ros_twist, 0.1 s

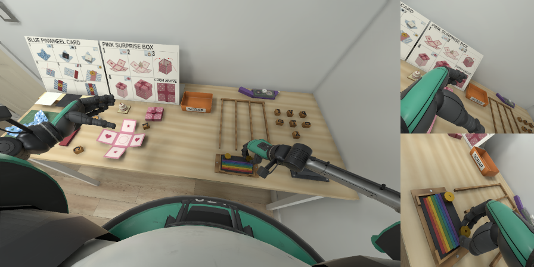R 350 -169 48, -1 0 -100, 80 60 0, 18, tips 14 31 124, 24 63 125, 6 65 125, -10 43 56, -22 42 51. L 349 321 285, 43 -84 -34, -90 -44 -4, 96, tips 15 12 123, 21 -106 124, 4 -106 125, -13 -107 122, -28 -104 102. Base. Camera 80 8 618, 55 7 -84, 12 -99 0

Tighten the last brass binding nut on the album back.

right_twist: {linear: {x: 0.005, y: 0.002, z: 0.000}, angular: {x: 0.02, y: -0.03, z: -2.02}}
right_gripper: {position: 0.003}
right_thumb: {thumb_x: 0.000, thumb_y: 0.000, thumb_z: 0.000}
right_index: {index_x: 0.000, index_y: 0.000, index_z: 0.000}
right_middle: {middle_x: 0.000, middle_y: 0.000, middle_z: 0.000}
right_ring: {ring_x: 0.000, ring_y: 0.000, ring_z: 0.000}
right_little: {little_x: 0.000, little_y: 0.000, little_z: 0.000}
left_twist: {linear: {x: 0.000, y: 0.000, z: 0.000}, angular: {x: 0.00, y: 0.00, z: 0.00}}
left_gripper: {position: 0.096}
left_thumb: {thumb_x: 0.000, thumb_y: 0.000, thumb_z: 0.000}
left_index: {index_x: 0.000, index_y: 0.000, index_z: 0.000}
left_middle: {middle_x: 0.000, middle_y: 0.000, middle_z: 0.000}
left_ring: {ring_x: 0.000, ring_y: 0.000, ring_z: 0.000}
left_little: {little_x: 0.000, little_y: 0.000, little_z: 0.000}
cmd_vel: {linear: {x: 0.000, y: 0.000}, angular: {z: 0.00}}
